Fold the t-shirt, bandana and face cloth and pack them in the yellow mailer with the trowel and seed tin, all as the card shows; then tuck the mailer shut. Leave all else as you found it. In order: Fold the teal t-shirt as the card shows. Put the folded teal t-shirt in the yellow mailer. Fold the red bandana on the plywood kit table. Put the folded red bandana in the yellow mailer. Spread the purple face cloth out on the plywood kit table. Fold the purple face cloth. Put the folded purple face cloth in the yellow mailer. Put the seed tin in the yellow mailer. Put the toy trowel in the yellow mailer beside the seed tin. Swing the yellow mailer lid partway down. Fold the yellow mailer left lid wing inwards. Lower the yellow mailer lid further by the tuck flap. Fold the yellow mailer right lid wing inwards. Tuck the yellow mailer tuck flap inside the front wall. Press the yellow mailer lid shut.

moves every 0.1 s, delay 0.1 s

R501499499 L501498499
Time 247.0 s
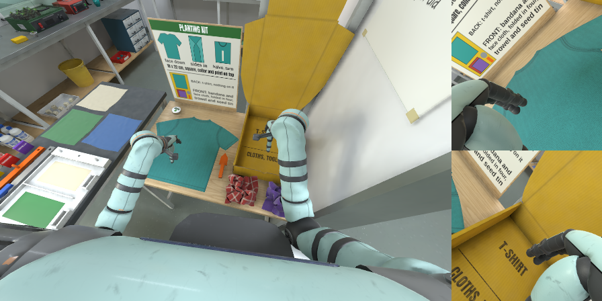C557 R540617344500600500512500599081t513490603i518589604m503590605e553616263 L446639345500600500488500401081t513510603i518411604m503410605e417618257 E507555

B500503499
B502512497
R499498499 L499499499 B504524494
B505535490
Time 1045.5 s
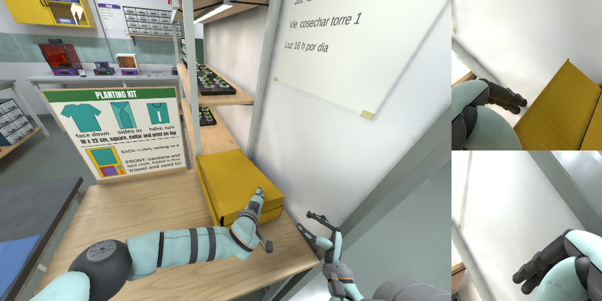C535 R567602317443495582578464552032t506503604i516549607m502545604e576601198 L535622341523580555469560426081t510506603i518411604m503411605e450580276 E473530

L502498494t502505500
L502498493
L501498493
L501498494
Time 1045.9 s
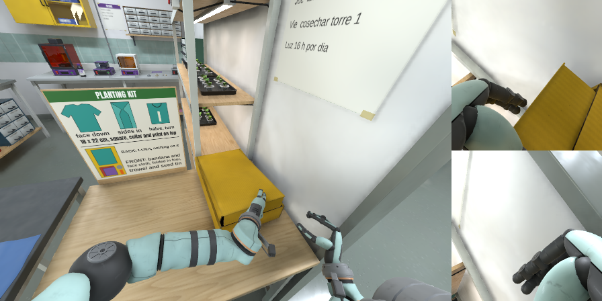C535 R567602317443495582578464552032t506503604i516549607m502545604e576601198 L536622339523580555469560426081t512510603i518411604m503410605e450581276 E473530

L501498494
L502499494
L501502496
L500504498
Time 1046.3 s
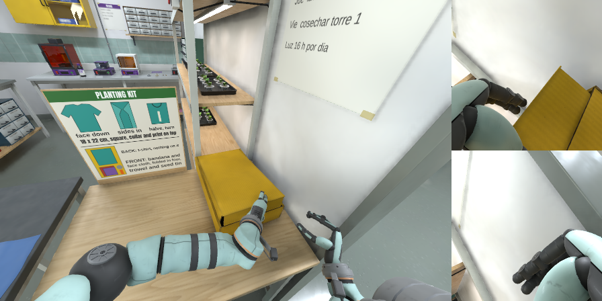C535 R567602317443495582578464552032t506503604i516549607m502545604e576601198 L537622337523580555469560426081t512510603i518411604m503410605e450582275 E473530

L500504498
L500504498
L500504498
L500504498
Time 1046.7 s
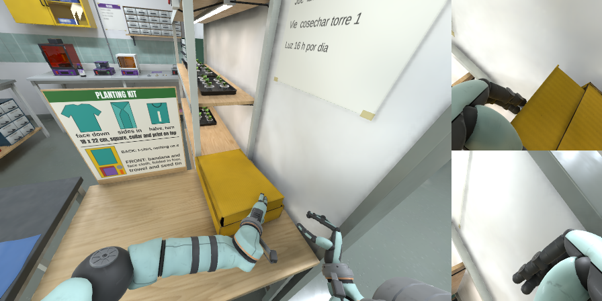C535 R567602317443495582578464552032t506503604i516549607m502545604e576601198 L537624336523580555469560427081t512510603i517410604m503410605e450583274 E473530

L500505499i501501500
L500505499
L500504498
L499504498e500507496
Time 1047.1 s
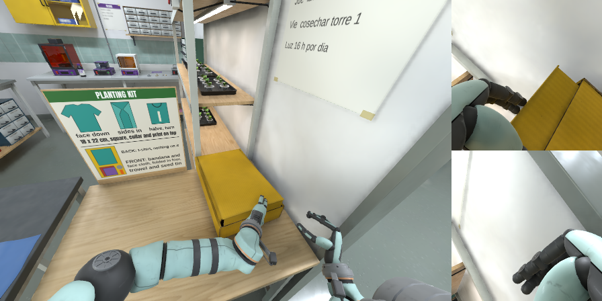C535 R567602317443495582578464552032t506503604i516549607m502545604e576601198 L537627336523580556469560427081t512511603i518411604m503410605e451585274 E473530

L499504499e500508496
L499504499e501506497
L500504499
L500504499i499501501
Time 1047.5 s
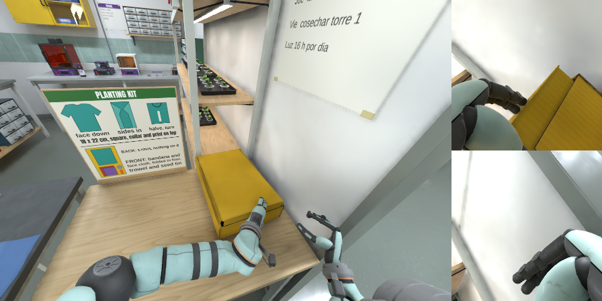C535 R567602317443495582578464552032t506503604i516549607m502545604e576601198 L537629336523580555469560426081t512511603i518410604m503410605e451588272 E473530

L500504498
L500504498m500501500
L500505499
L500504499
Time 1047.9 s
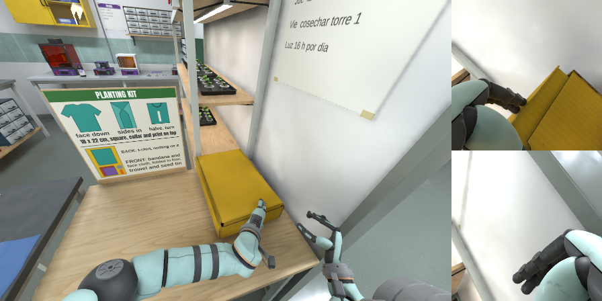C535 R567602317443495582578464552032t506503604i516549607m502545604e576601198 L537632336523580556469560427081t512511603i518410604m503410605e452589271 E473530

L499504499
L499503499e501505496
Le501504497
hold
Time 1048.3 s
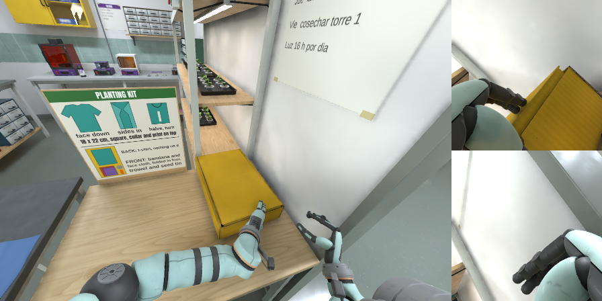C535 R567602317443495582578464552032t506503604i516549607m502545604e576601198 L537634336523580555469560426081t512510603i517411604m503410605e453591270 E473530

hold
Li501501500
L499500499
L500502499
L500502499
L499503499m500502501
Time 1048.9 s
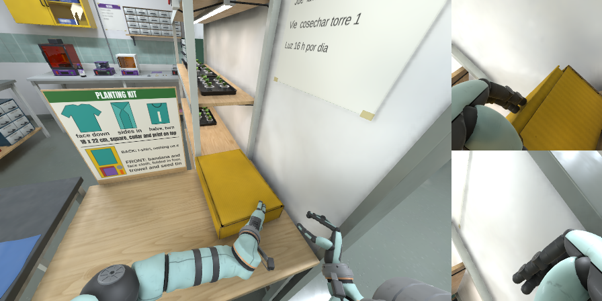C535 R567602317443495582578464552032t506503604i516549607m502545604e576601199 L538634336523580556469560427081t512510603i518410604m503409605e453591270 E473530

L499504500i500502501m500503501
L500504500i500503501m500504501
L500498500500500500500i500505501m500506501
L499498500499500500500i500506502m500507502
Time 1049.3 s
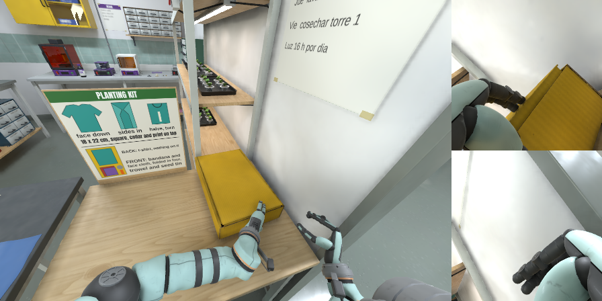C535 R567602317443495582578464552032t506503604i516549607m502545604e577601199 L538635336524579556469561427081t512511603i518408603m503407604e453592270 E473530

hold
Li500505501
Li500507502m501506501
Li500508502
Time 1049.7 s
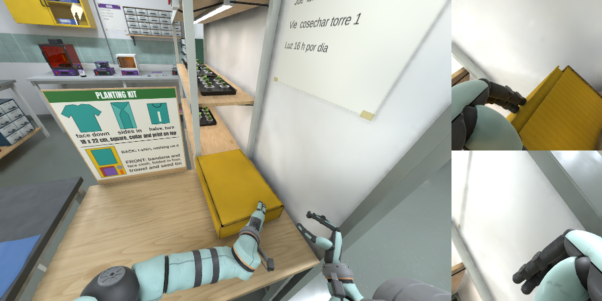C535 R567602317443495582578464552032t506503604i516549607m502545604e576601199 L537635336524579556469561427081t512511603i518410604m503409605e453592269 E473530

Li500509503
L500502500i499511503m500506501
L500503500i499512503
L499505499i499513503
L499506499i500513503
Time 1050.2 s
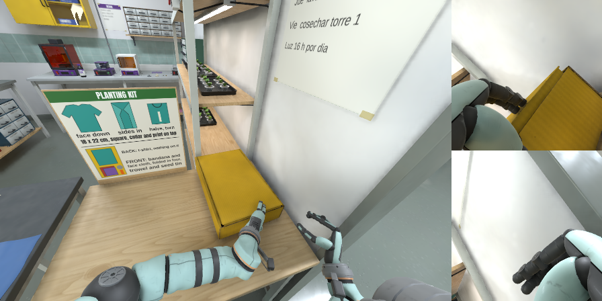C535 R567602317443495582578464552032t506503604i516549607m502545604e577601199 L538635336524579557469562428081t512511603i517412604m503410605e453592270 E473530

L499506500498500501500i500515503
L499507500
L499508500m501508502
L500499501499500500500
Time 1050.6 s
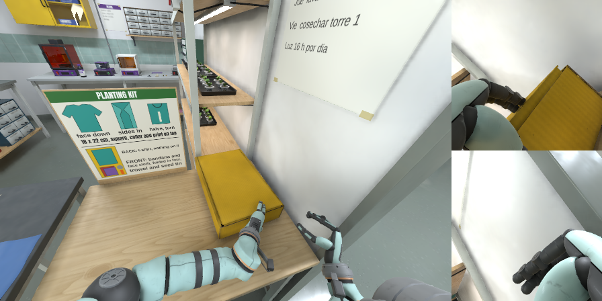C535 R567602317443495582578464552032t506503604i516549607m502545604e577601199 L538635336524578557469562428081t512511603i517410604m503408605e453593269 E473530

L500498501m501510502
L499500500498500501500
hold
L499502499
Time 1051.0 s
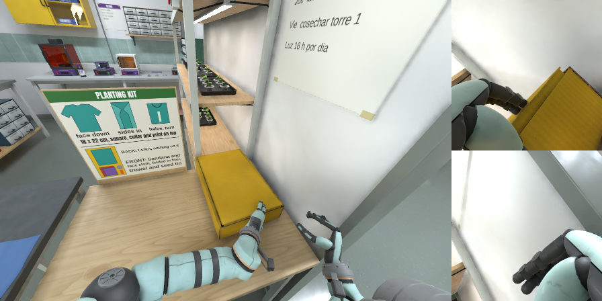C535 R567602317443495582578464552032t506503604i516549607m502545604e576601199 L538634336524578557469562428081t512511603i518413605m504411606e453593269 E473530

hold
L499502499498500501500m500505501
L499500499497500501500
L500499499
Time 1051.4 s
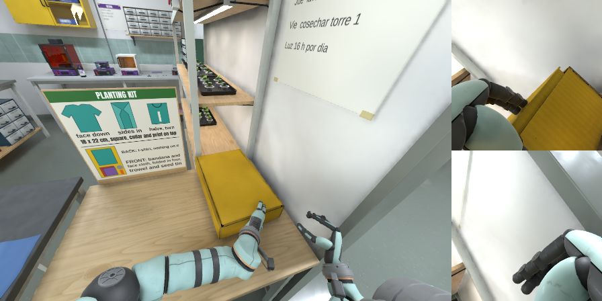C535 R567602317443495582578464552032t506503604i516549607m502545604e576601199 L538634336524579557469561427081t512510603i518414605m504412606e453592269 E473530

L501498500m500504500
L501496500
L501494500498500501500m500501500
L501492500m500498500
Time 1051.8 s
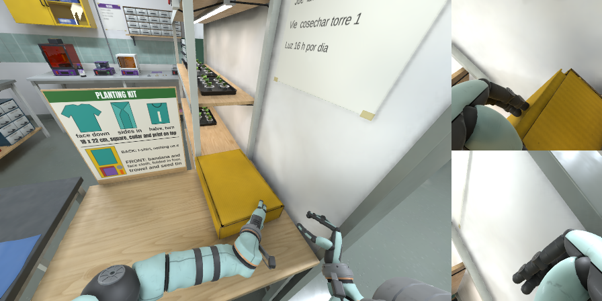C535 R567602317443495582578464552032t506503604i516549607m502545604e576601198 L538633336523580555469560426081t512510603i517419606m504415606e453591270 E473530

L501491500m500496499
L501490500499501500500i500504501m500496499
L500488501i500490499
L499487502i500486498
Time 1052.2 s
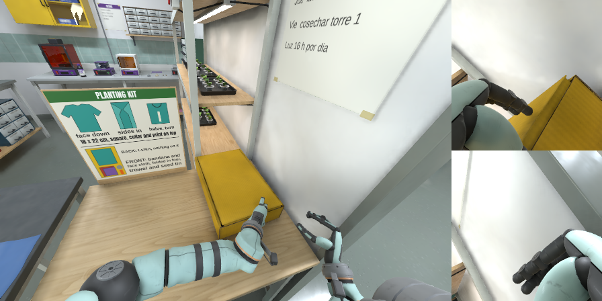C535 R567602317443495582578464552032t506503604i516549607m502545604e576601198 L539629337523581553468558425079t512510603i517426607m503411605e453589271 E473530

L500487502i500488497e500491505
L500488503
L499490504
L498494505
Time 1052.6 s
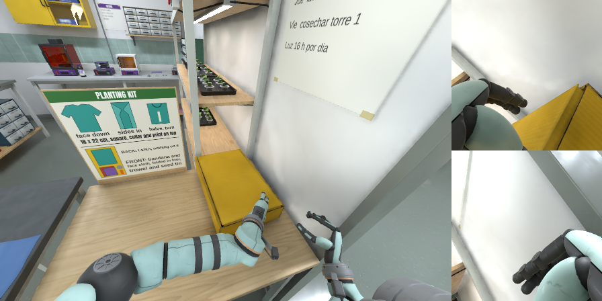C535 R567602317443495582578464552032t506503604i516549607m502545604e576601198 L539624338523581553468558425081t512510603i517412604m503411605e452586273 E473530

L496496506
L496497507
L497498507
L497498505
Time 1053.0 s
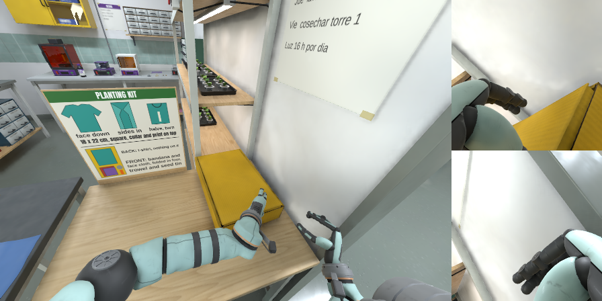C535 R567602317443495582578464552032t506503604i516549607m502545604e576601198 L538623341523581553468558425081t512510603i517411604m503411605e452585274 E473530

L497498504
L498499503
L499499501
hold
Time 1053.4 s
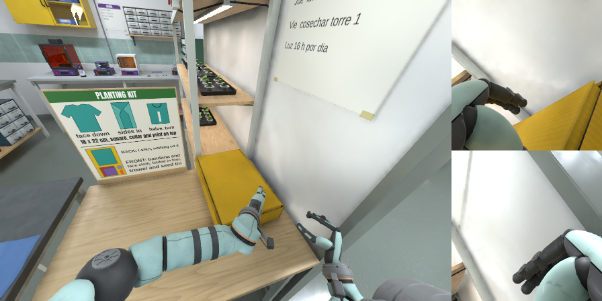C535 R567602317443495582578464552032t506503604i516549607m502545604e576601199 L537623344523581553468558425081t513512603i517411604m503411605e452584274 E473530

hold
L499499501
Lt499498501
L498496501
L498494501
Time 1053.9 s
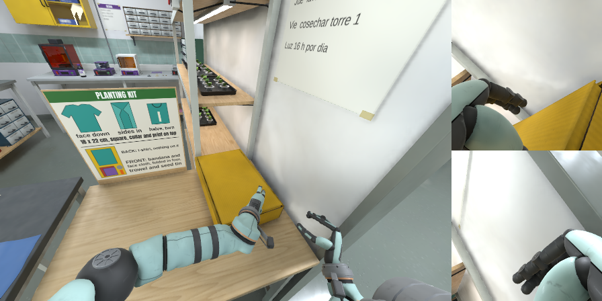C535 R567602317443495582578464552032t506503604i516549607m502545604e576601199 L537623344523581553468558425081t514513603i517411604m503411605e452584274 E473530

L499492501t497496501
L499491500
L499490500500500501500t496495501
L499489500e499491504
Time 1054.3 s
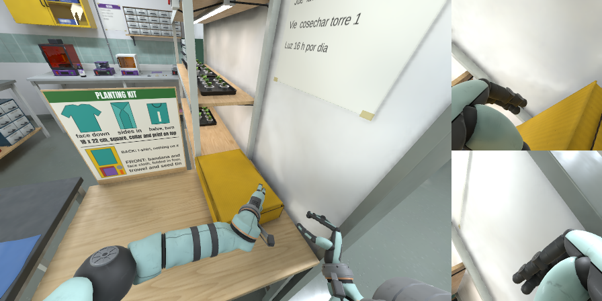C535 R567602317443495582578464552032t506503604i516549607m502545604e576601198 L536621344523581553468558425081t514512602i517411604m503411605e452583275 E473530

L498488500t496495501e498489505
L498488501e498488505
L498488501t496496501e499488505
L498488500t495495501e499488505
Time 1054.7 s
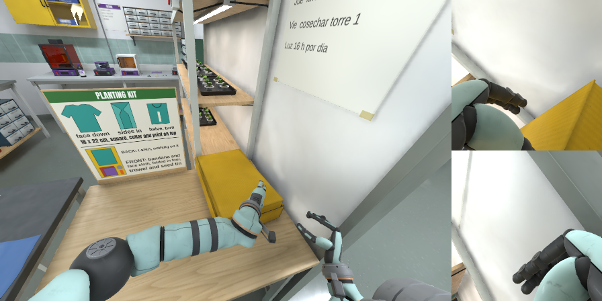C535 R567602317443495582578464552032t506503604i516549607m502545604e576601199 L536616345523582553468558425081t514511603i517411604m503411605e451579277 E473530

L498489501t494495501e499490504
L498490501t494496501e499493503
L498491501t495496500e499492503
L498493501t495497500e500491503
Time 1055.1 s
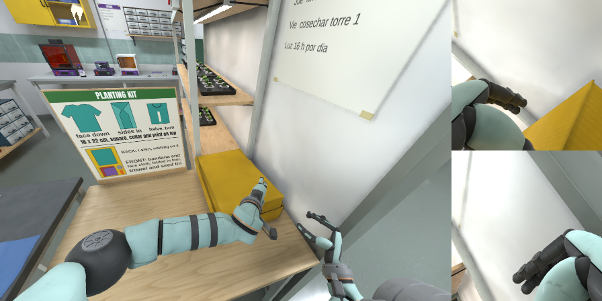C535 R567602317443495582578464552032t506503604i516549607m502545604e576601199 L536612345523582553468558425081t513510603i517411604m503411605e450575278 E473530

L498496501e500494502
hold
Lt496497500
Lt494497500
Lt497497500
Lt496497500
Lt499497501
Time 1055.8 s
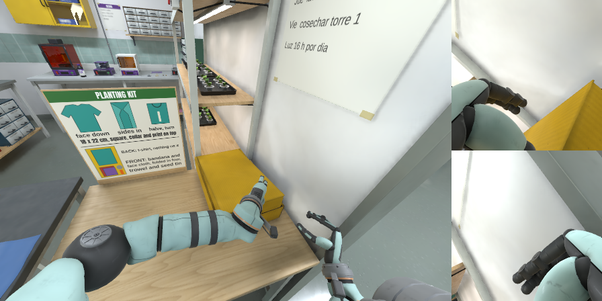C535 R567602317443495582578464552032t506503604i516549607m502545604e576601199 L536611345523582553468558425081t513511602i517411604m503411605e450572279 E473530

L499499496t497497501
L499499493t498497501
L499500491t497498500
L499502491t497500500
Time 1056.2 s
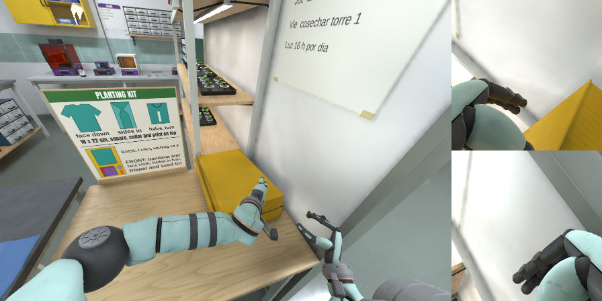C535 R567602317443495582578464552032t506503604i516549607m502545604e576601198 L536611344523582553468558425081t512509603i517411604m503411605e450573279 E473530

L497504491t499502500
L493505492501500499500
L489506492t501501500
L486507492t503501500e487505498
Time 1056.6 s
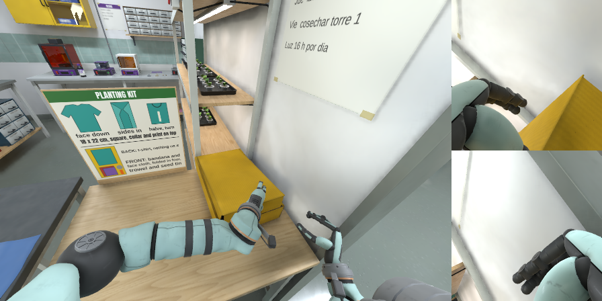C535 R567602317443495582578464552032t506503604i516549607m502545604e576601198 L534613340523581554468559426081t510510603i517411604m503411605e447575278 E473530

L484507492e486504498
L484507492501500500500e485505497
L484506493
L484505495
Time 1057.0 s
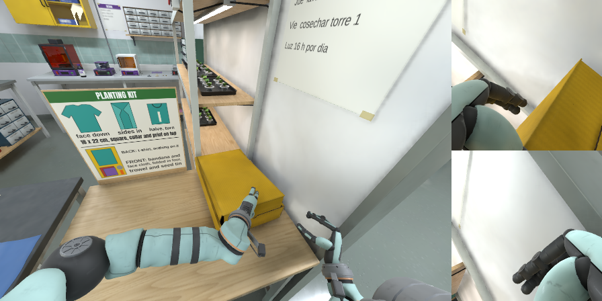C535 R567602317443495582578464552032t506503604i516549607m502545604e576601199 L527617337523580555468560426081t513511603i517411604m503411605e440578277 E473530

L485504496501500499500
L486503496
L489502497
L491501499
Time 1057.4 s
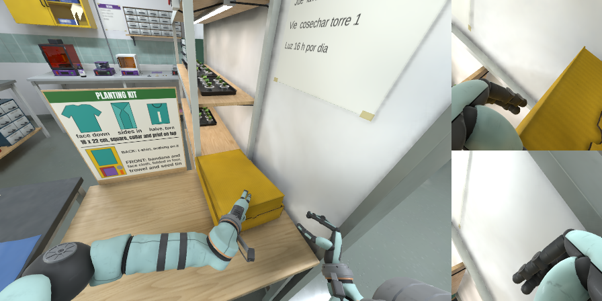C535 R567602317443495582578464552032t506503604i516549607m502545604e577601199 L521620336524580555469560427081t513511603i517411604m503411605e434581275 E473530

L492499502501500500500
L494498504e497495502
L496498504
L497497504
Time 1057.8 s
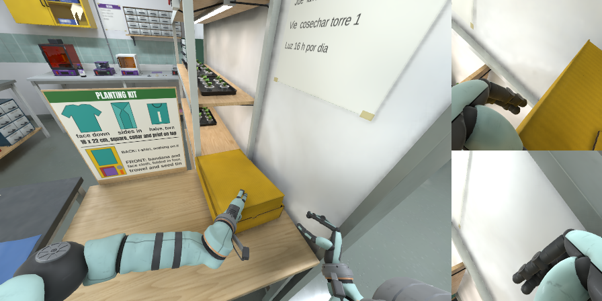C535 R567602317443495582578464552032t506503604i516549607m502545604e577601199 L518620337524579556469561427081t514511603i517411604m503411605e431580275 E473530

L498494503
L498492502t497498501
L498488502t496496501
L499484501
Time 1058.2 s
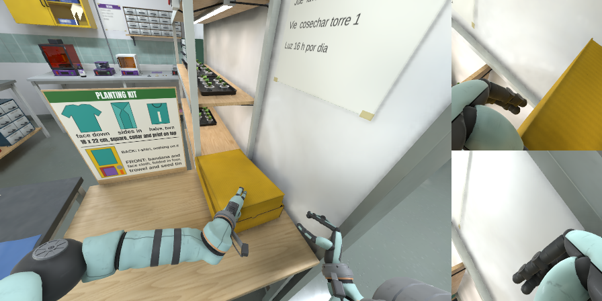C535 R567602317443495582578464552032t506503604i516549607m502545604e576601199 L518618338524579556469561427081t516514602i517411604m503411605e431578275 E473530

L498482501t495495502
L498481502t495495502e497488504
L498481502501500500500t495495501e498487504
L498481502t495495501e497488503
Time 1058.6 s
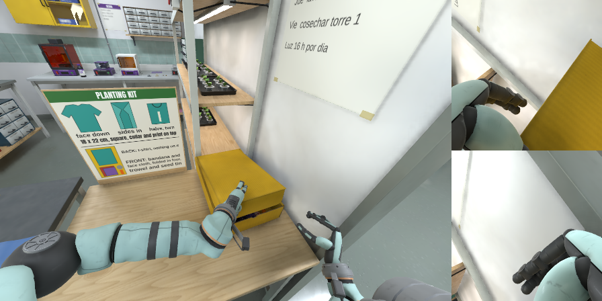C535 R567602317443495582578464552032t506503604i516549607m502545604e576601199 L518610339524579556469561427081t514512603i517411604m503411605e430574277 E473530

L498481502501500500500t495495501e497489503
L497481502t495495501e497489502
L497481503502500500500t496495501e497489502
L497481504t496496501
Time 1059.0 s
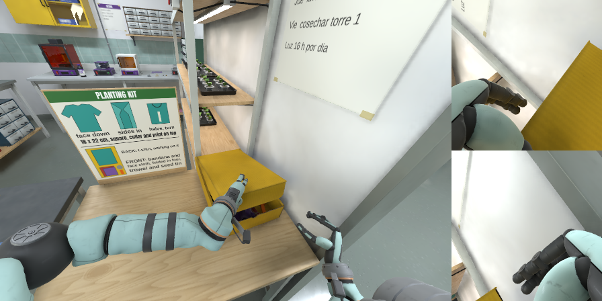C535 R567602317443495582578464552032t506503604i516549607m502545604e576601199 L517603340524579557470562427081t513510603i517411604m503411605e428570278 E473530

L497481504
L497481504t495497500
L497481504
L497481505502501500500t496497500
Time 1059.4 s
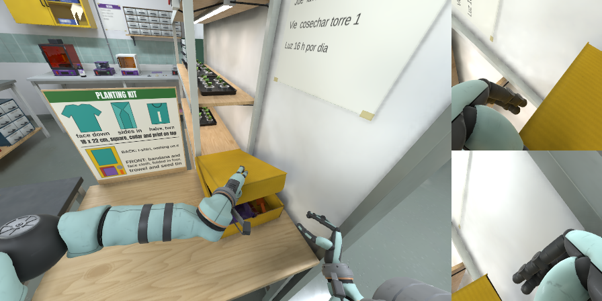C535 R567602317443495582578464552032t506503604i516549607m502545604e576601199 L516596341524578557470562428081t512509603i517411604m503411605e428565279 E473530

L497482505t496498500e498487502
L496482505501500500500e498486502
L496482506t497498500e498487501
L497481506501500499500e497488500
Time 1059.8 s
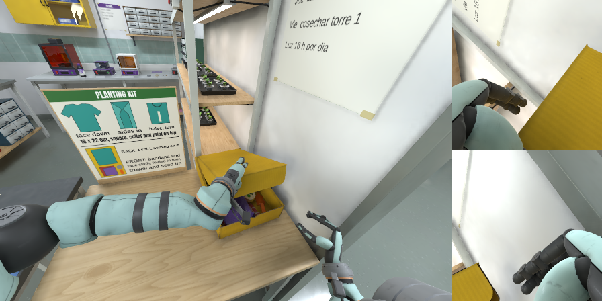C535 R567602317443495582578464552032t506503604i516549607m502545604e576601199 L516587344525578558470563428081t512509603i517411604m503411605e427559279 E473530

L496482506t497499500e498488500
L496482506502500500500t498499500e497488500
L496482506
L496482507
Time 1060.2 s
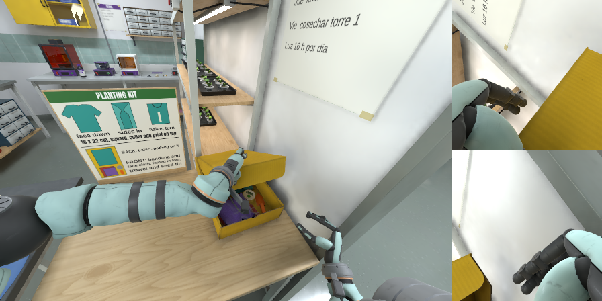C535 R567602317443495582578464552032t506503604i516549607m502545604e576601199 L514580346525577559470564429081t512510603i517411604m503411605e426554280 E473530

L496483507
L496484506
L497490504
Lt498498499
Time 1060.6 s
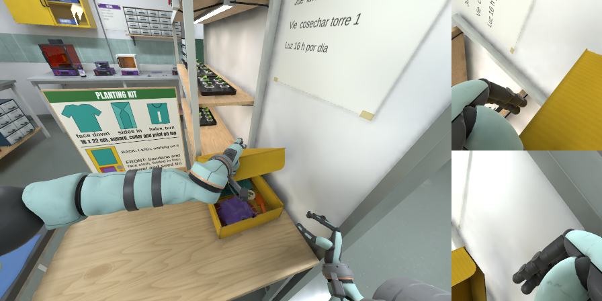C535 R567602317443495582578464552032t506503604i516549607m502545604e576601199 L513574349525577559470564429081t512509603i517411604m503411605e426549280 E473530

hold
Lt497497499
Lt499497500
Lt499497501
